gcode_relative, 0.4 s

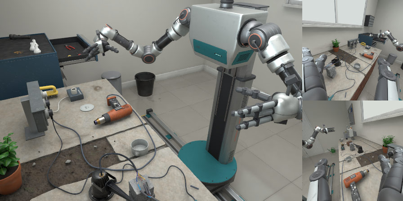R 612 -311 339, 25 97 -7, 96 -25 -10, 126, tips 0 -76 145, 23 98 133, 0 74 147, -23 98 133. L 458 500 403, 62 -78 -7, -78 -62 1, 126, tips 0 76 145, 23 -101 130, 0 -74 147, -23 -101 130. Base. Camera 954 868 729, -42 -76 -50, -88 48 0

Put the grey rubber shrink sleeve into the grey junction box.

T1 M100 (index) 0.0 2.3 -2.0
T1 M100 (ring) 0.0 2.3 -2.0
T2 G91 G1 X-0.1 Y0.0 Z-1.9 A0.2 B-0.7 C-0.5 S123.6
T2 M100 (thumb) 0.0 -6.2 0.1
T2 M100 (middle) 0.0 6.0 0.0
